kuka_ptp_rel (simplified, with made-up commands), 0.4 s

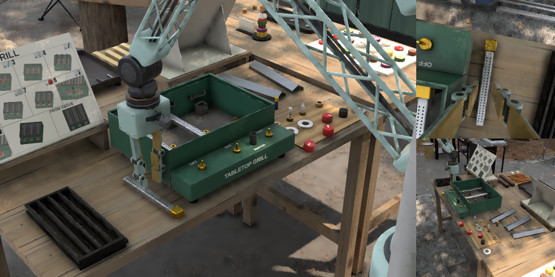R joints -14 45 102 0 33 11, 788 184 75, -1 0 -100, -5 100 0, 36. Torso joints 148. Base. Camera -400 969 1043, 66 -55 -51, -65 -76 -2

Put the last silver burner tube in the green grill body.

PTP_REL {A1 0.01, A2 0.45, A3 -0.02, A4 0.01, A5 -0.40, A6 -0.03}
